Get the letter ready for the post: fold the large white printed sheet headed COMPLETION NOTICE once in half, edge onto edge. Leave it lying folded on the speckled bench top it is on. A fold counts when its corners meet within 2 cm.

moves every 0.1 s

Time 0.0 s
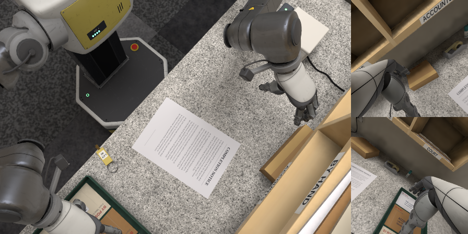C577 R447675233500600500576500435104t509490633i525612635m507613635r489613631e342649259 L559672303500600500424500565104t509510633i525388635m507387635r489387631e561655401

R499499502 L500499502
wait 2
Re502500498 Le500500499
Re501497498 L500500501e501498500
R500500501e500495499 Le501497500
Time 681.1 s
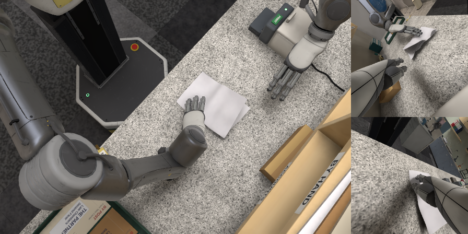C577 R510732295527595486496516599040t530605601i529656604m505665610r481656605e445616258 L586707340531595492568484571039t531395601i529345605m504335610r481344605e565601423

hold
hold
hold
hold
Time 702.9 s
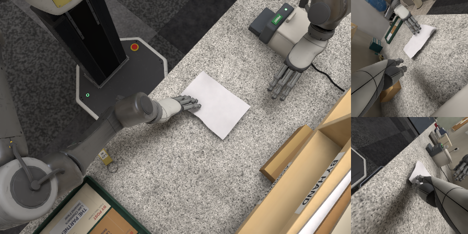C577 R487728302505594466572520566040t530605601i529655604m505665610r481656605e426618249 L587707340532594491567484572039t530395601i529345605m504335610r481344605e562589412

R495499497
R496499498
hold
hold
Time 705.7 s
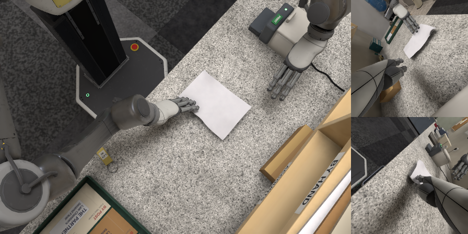C577 R485726300505594466572520566040t530605601i529655604m505665610r481656605e424616248 L586707340532594491567484572039t530395601i529345605m504335610r481344605e562589412

R499497501
R499497501
hold
R499497500
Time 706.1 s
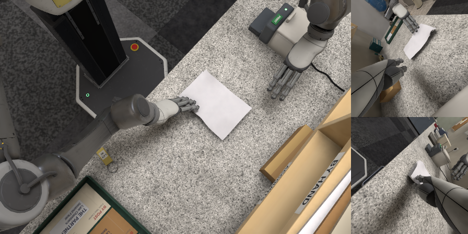C577 R485725300505594466572520566040t530605601i529655604m505665610r481656605e424615248 L586707340532594491567484572039t530395601i529345605m504335610r481344605e562589412

hold
R499497500
R499497501
R499497501
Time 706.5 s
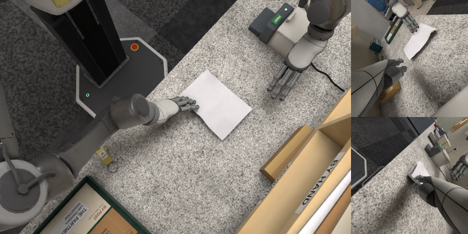C577 R485724300505594466572520566040t530605601i529655604m505665610r481656605e424614248 L586707340532594491567484572039t530395601i529345605m504335610r481344605e562589412

R499497500
R499497500
R499497500
R499496501
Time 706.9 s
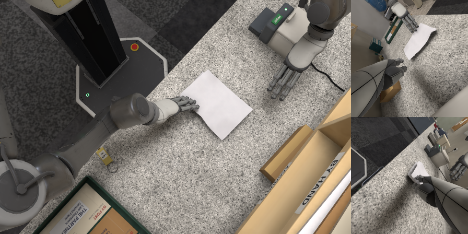C577 R485723300505594466572520566040t530605601i529655604m505665610r481656605e424613248 L586707340532594491567484572039t530395601i529345605m504335610r481344605e562589412

R499495501
R499494500
R499493500
R498491500
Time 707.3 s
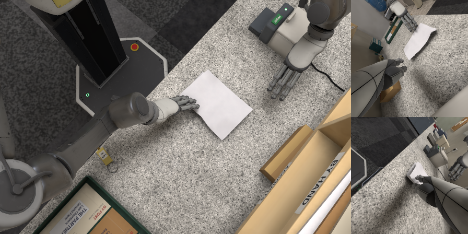C577 R485721300505594466572520566040t530605601i529655604m505665610r481656605e424611248 L586707340532594491567484572039t530395601i529345605m504335610r481344605e562589412

R498489500
R498487499
R498487499
R498491499
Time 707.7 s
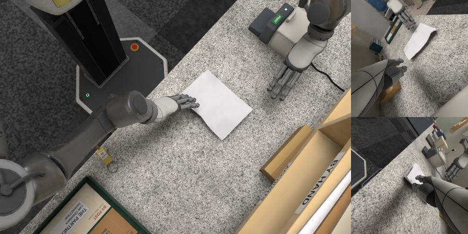C577 R485716299505594466572520566040t530605601i529655604m505665610r481656605e422607247 L586707340532594491567484572039t530395601i529345605m504335610r481344605e562589412

hold
R499499501
hold
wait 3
R499498501
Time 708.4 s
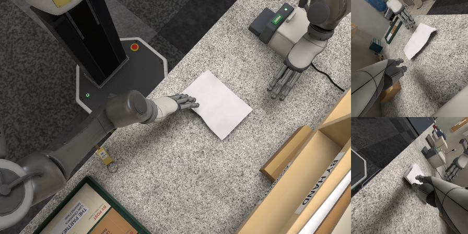C577 R485715299505594466572520566040t530605601i529655604m505665610r481656605e422606247 L586707340532594491567484572039t530395601i529345605m504335610r481344605e562589412

hold
hold
hold
Le502507502
Le504511509
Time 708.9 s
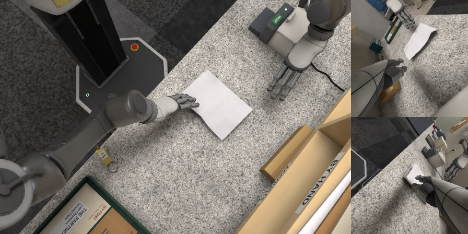C577 R485715299505594466572520566040t530605601i529655604m505665610r481656605e422606247 L586707340532594491567484572039t530395601i529345605m504335610r481344605e562589412

Le506517515
L499499501500500500500e506520519
Le506523519
Le505523520
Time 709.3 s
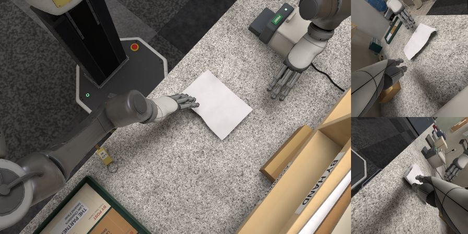C577 R485715299505594466572520566040t530605601i529655604m505665610r481656605e422606247 L586707340532594492568484572039t530395601i529345605m504335610r481344605e564595420

Le504526522
R499500500 Le503530523
Le502533522
Re501500500 Le501535519
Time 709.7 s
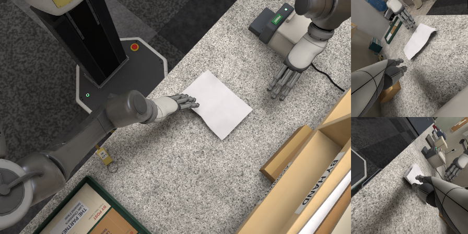C577 R485715299505594466572520566040t530605601i529655604m505665610r481656605e422606247 L586707340532594492568484572039t530395601i529345605m504335610r481344605e565606430

Le499535518
Le498538514
Le496539514
Le495541510
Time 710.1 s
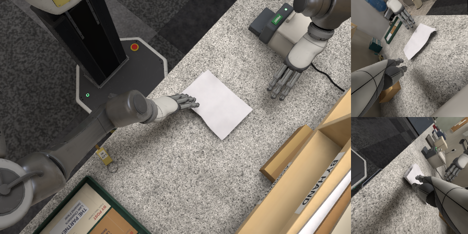C577 R485715299505594466572520566040t530605601i529655604m505665610r481656605e422606247 L586707340532594492568484572039t530395601i529345605m504335610r481344605e565621438

Le493540508
Le491542505
Le489543503
L497500501e488543500
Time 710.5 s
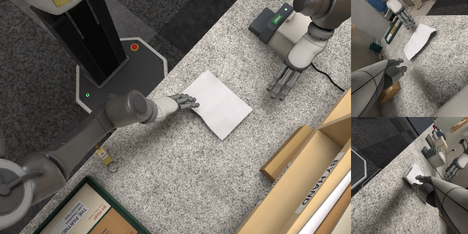C577 R485715299505594466572520566040t530605601i529655604m505665610r481656605e422606247 L586707340532594491568484572039t530395601i529345605m504335610r481344605e561638442

R495498496 L484500509501499499500e489530511
R491497491 L467499519501498497500
R488496488 L457498524501497496500
R487496488 L455499523501497497500
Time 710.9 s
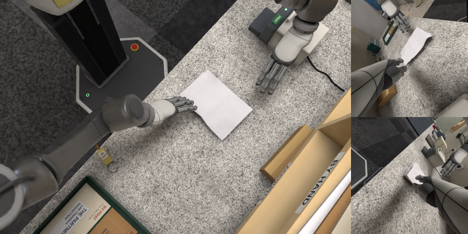C577 R482714296505594466572520566040t530605601i529655604m505665610r481656605e418605246 L575707347535593493565481573039t530395601i529345605m504335610r481344605e557645451

R487496487e488491498 L457501520501497498500
R489497487 L460503517502497498500
R493498490 L463503514502497497500
R496499497 L465503512502497497500
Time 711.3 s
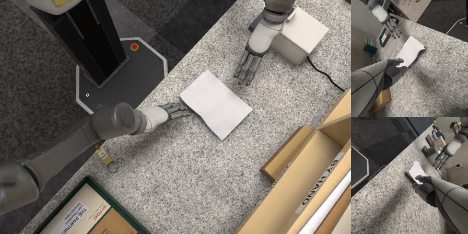C577 R478713291505594466572520566040t530605601i529655604m505665610r481656605e412602245 L559708354539592497561477576039t530395601i529345605m504335610r481344605e553648460

L465504509502497497500
L464506507503497495500
L464508504503498494500
L465510502503498494500
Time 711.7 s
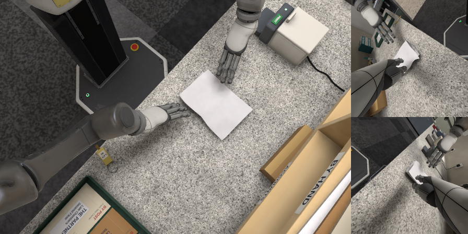C577 R478713291505594466572520566040t530605601i529655604m505665610r481656605e412601245 L544710357545589502556470577039t530395601i529345605m504335610r481344605e550655460

L472512501503498495500
L481512500503498495500
L490511500
L495511500501500499500
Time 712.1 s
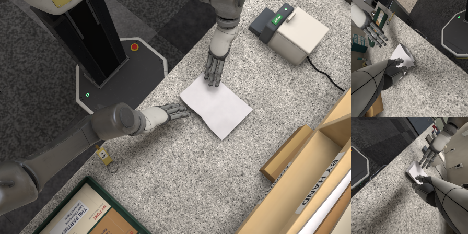C577 R478713291505594466572520566040t530605601i529655604m505665610r481656605e412601245 L536715357551586507552464578039t530395601i529345605m504335610r481344605e546664456

L498510501
L498510501
L498509501
L498509500
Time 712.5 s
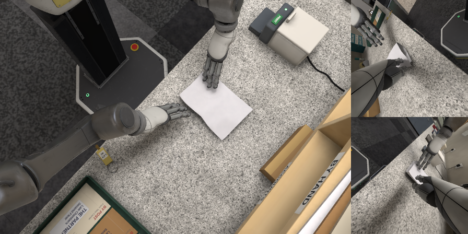C577 R478713291505594466572520566040t530605601i529655604m505665610r481656605e412601245 L535720357550586507552463577039t530395601i529345605m504335610r481344605e545666456

L499509500
L499510501
L499510501
L499509501
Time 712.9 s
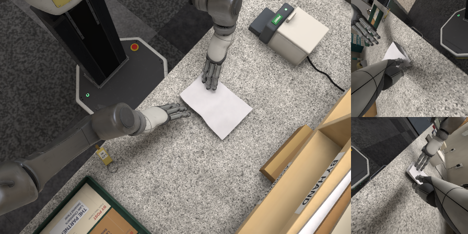C577 R478713291505594466572520566040t530605601i529655604m505665610r481656605e412601245 L535724357550586507552463577039t530395601i529345605m504335610r481344605e543668456

L497505500500499499500
L495502500
L494500500500498500500
L494499501500497500500
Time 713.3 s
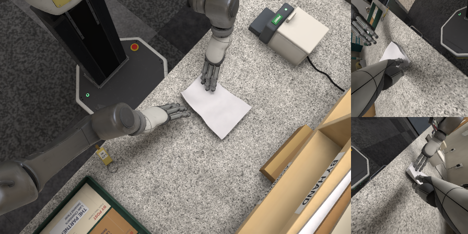C577 R478713291505594466572520566040t530605601i529655604m505665610r481656605e412601245 L534726357551586508550463578039t530395601i529345605m504335610r481344605e542670456

L493499501500497500500m501499500
L493500501500498500500
L494500500500498500500
L494499500500498500500m500500499
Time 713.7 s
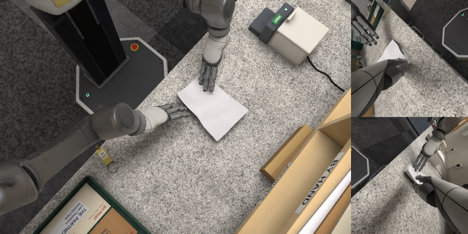C577 R478713291505594466572520566040t530605601i529655604m505665610r481656605e412601245 L532726357550586510547464580040t530395601i529345605m505334610r481344605e541672455

L493499500500498500500m500499498
L494500501500498500500m500500499
L494500501500497499500m500501501
L494499500
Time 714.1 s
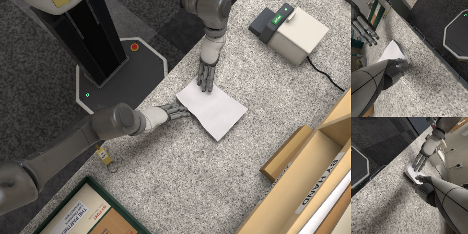C577 R478713291505594466572520566040t530605601i529655604m505665610r481656605e412601245 L529726357550586511544464582040t530395601i529345605m504334609r481344605e539674454

L493499500500498500500
L494499500501498500500
L494499501501497500500
L494499500500497500500
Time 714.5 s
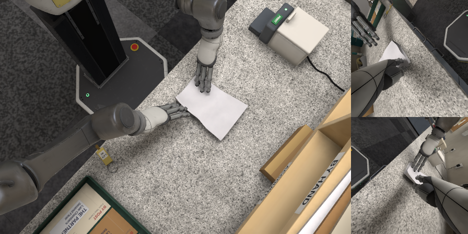C577 R478713291505594466572520566040t530605601i529655604m505665610r481656605e412601245 L527726357550586513541463583039t530395601i529345605m504334610r481344605e538676453

L493500500
L493500501500498500500
L494499501500497500500
L494499501m501500500
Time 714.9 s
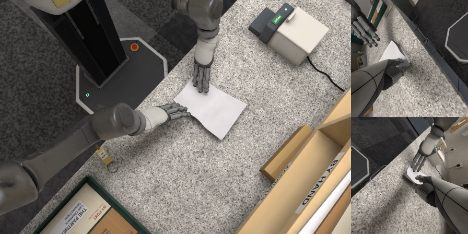C577 R478713291505594466572520566040t530605601i529655604m505665610r481656605e412601245 L524726357549586515538463585039t530395601i529345605m504334610r481344605e536678452

L496500500500499499500
L498500500
hold
L499499501
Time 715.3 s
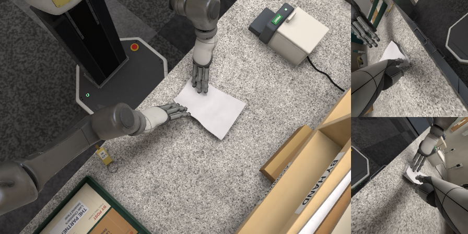C577 R478713291505594466572520566040t530605601i529655604m505665610r481656605e412601245 L523726357549586515537463585039t530395601i529345605m505334610r481344605e536679452

hold
hold
L500500501
L501500501m500500501
hold
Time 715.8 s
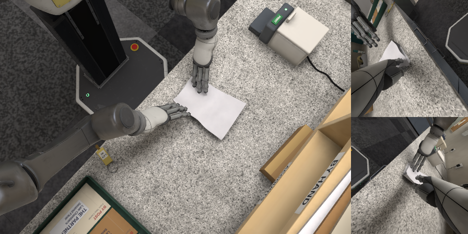C577 R478713291505594466572520566040t530605601i529655604m505665610r481656605e412601245 L524726357549586515537463585040t530395601i529345605m505334610r481344605e536679452

hold
L500499500
L500498500
L500496500m500501500
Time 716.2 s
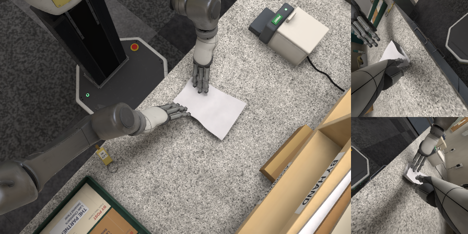C577 R478713291505594466572520566040t530605601i529655604m505665610r481656605e412601245 L524726357549586515538463585039t530395601i529345605m505334610r481344605e536679452

L499494501m500500499
L499493501m500500499
L499492501m500501500
L499491501m500501500
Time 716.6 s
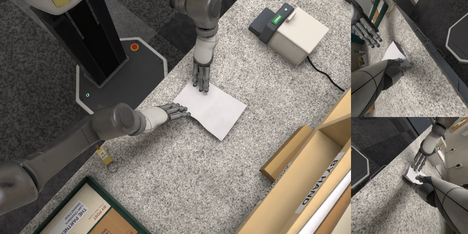C577 R478713291505594466572520566040t530605601i529655604m505665610r481656605e412601245 L524723357549586515537463585037t530395601i529345605m505339615r481344605e537678451

L500489501500500501500m500496495
L502485500499501501500
L505481500499503502500
L508478500499504502500
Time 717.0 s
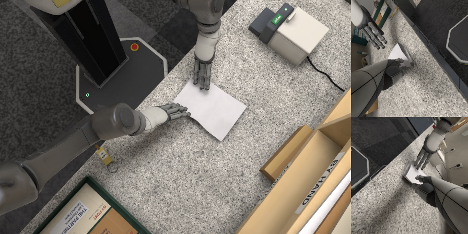C577 R478713291505594466572520566040t530605601i529655604m505665610r481656605e412601245 L525717357548587514540465585037t530395601i529345605m505338615r481344605e539675451

L511478499498503502500
L514483498498503502500
L516489497498504503500
L518493497498505503500
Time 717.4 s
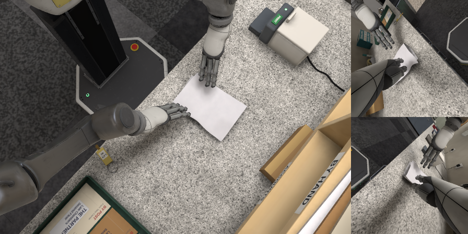C577 R478713291505594466572520566040t530605601i529655604m505665610r481656605e412601245 L530711356546588509545468583037t530395601i529345605m505338615r481344605e544667453

L521494496498505503500
L525494494498505503500
L528496493498505504500
L532496491498505504500
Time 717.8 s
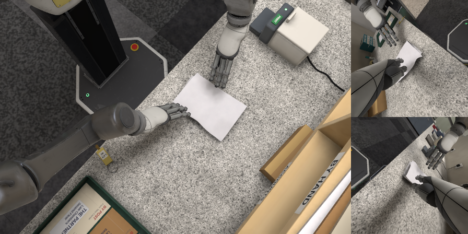C577 R478713291505594466572520566040t530605601i529655604m505665610r481656605e412601245 L541709353542591503553473580037t530395601i529345605m505338615r481344605e549660456

L535496490498505503500
L538496489498505503500
L540497488498505503500e508488491
L544496487497505503500
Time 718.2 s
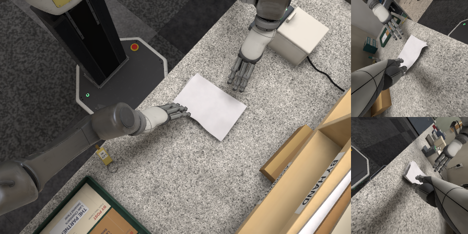C577 R478713291505594466572520566040t530605601i529655604m505665610r481656605e412601245 L557708348537593498561478576037t530395601i529345605m505338615r481344605e553653454

L546497486497505503500
L549498485498505503500
L548498485498505503500
L530498490
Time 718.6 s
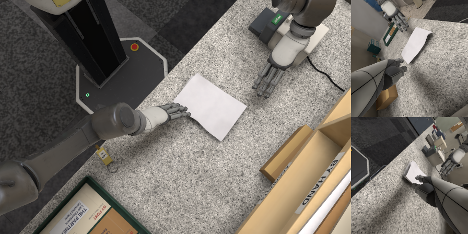C577 R478713291505594466572520566040t530605601i529655604m505665610r481656605e412601245 L577707342532594492567483572037t530395601i529345605m505338615r481344605e557648445

L510498497
hold
hold
hold
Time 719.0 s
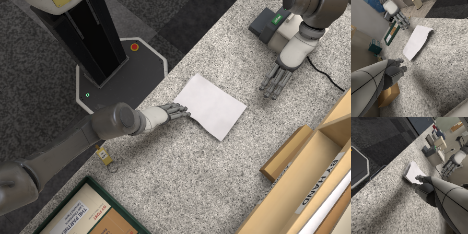C577 R478713291505594466572520566040t530605601i529655604m505665610r481656605e412601245 L580707341532594491568484572037t530395601i529345605m505338615r481344605e557648444

L499500500
hold
L499500499
hold
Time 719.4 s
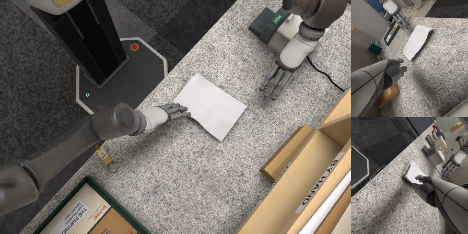C577 R478713291505594466572520566040t530605601i529655604m505665610r481656605e412601245 L580707340532594491568484572037t530395601i529345605m505338615r481344605e557648444

hold
L499499501
hold
R499501508500502500500
R498505521500506500500
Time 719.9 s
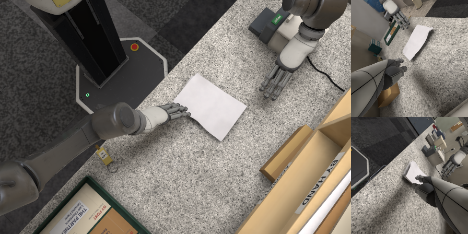C577 R478713292505594466573520565040t530605601i529655604m505665610r481656605e413602245 L580707340532594491568484572037t530395601i529345605m505338615r481344605e557648444

R498508529500510500500
R498509527500511500500
R499510518500509500500
R500511509500505499500
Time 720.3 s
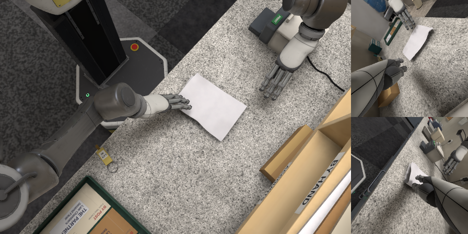C577 R477717302499594466582520554040t530605601i529655604m505665610r481656605e418612246 L580707340532594491568484572037t530395601i529345605m505338615r481344605e557648444

R500512503
R499512501
R499511500500500500500
R498510499
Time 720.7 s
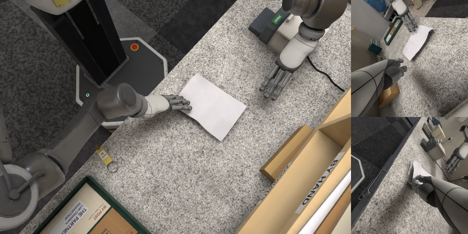C577 R477723303499594466583520553040t530605601i529655604m505665610r481656605e419618246 L580707340532594491568484572037t530395601i529345605m505338615r481344605e557648444

R497508498
R497507497e500502500
R496507496e499503500
R496506496
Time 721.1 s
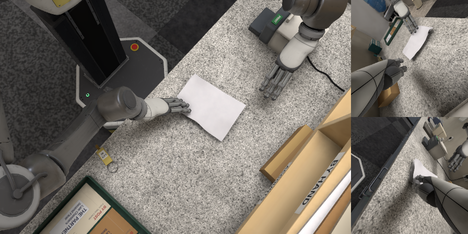C577 R477726301499594466583520553040t530605601i529655604m505665610r481656605e418620246 L580707340532594491568484572037t530395601i529345605m505338615r481344605e557648444

R496506496
R496505496
R496505496
R497504496
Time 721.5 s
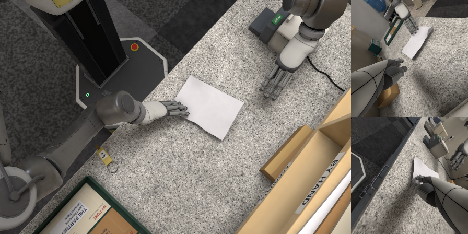C577 R475729300499594466583520553040t530605601i529655604m505665610r481656605e416622246 L580707340532594491568484572037t530395601i529345605m505338615r481344605e557648444

R497504498
R498503499
R499503500
R499502500
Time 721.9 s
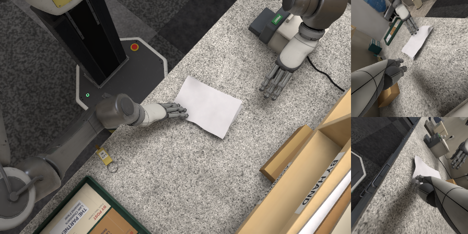C577 R475731299499594466583520553040t530605601i529655604m505665610r481656605e415623246 L580707340532594491568484572037t530395601i529345605m505338615r481344605e557648444

R499501501
hold
hold
hold
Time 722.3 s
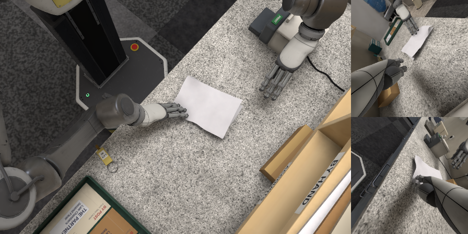C577 R475731299499594466583520553040t530605601i529655604m505665610r481656605e415624246 L580707340532594491568484572037t530395601i529345605m505338615r481344605e557648444

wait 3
R499499500
R499498500
R499497500
hold
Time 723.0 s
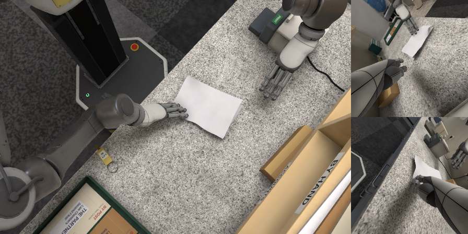C577 R475730299499594466583520553040t530605601i529655604m505665610r481656605e415623246 L580707340532594491568484572037t530395601i529345605m505338615r481344605e557648444

R499497501
R499497501
R499497500
R499497500
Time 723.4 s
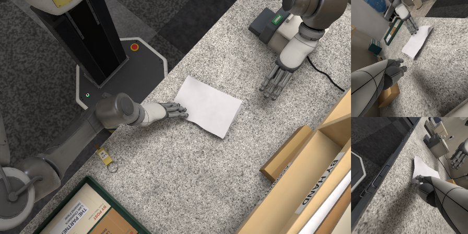C577 R475730299499594466583520553040t530605601i529655604m505665610r481656605e415623246 L580707340532594491568484572037t530395601i529345605m505338615r481344605e557648444

R499496501
R499496501
R499497500
R499497500
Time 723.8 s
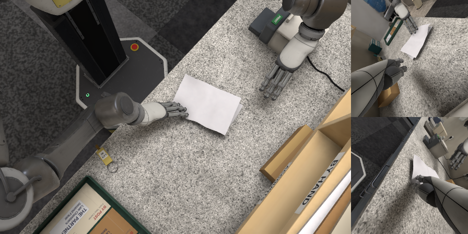C577 R475728299499594466583520553040t530605601i529655604m505665610r481656605e415622246 L580707340532594491568484572037t530395601i529345605m505338615r481344605e557648444

R499497500
R499497500
R499497500
R499496501
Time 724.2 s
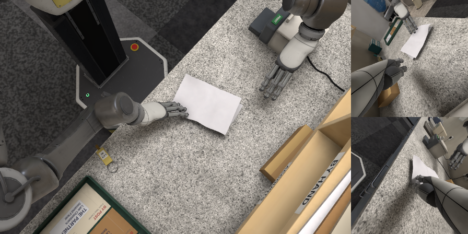C577 R475727299499594466583520553040t530605601i529655604m505665610r481656605e415621246 L580707340532594491568484572037t530395601i529345605m505338615r481344605e557648444

R499496501
R499496501
R499496500
R499495500
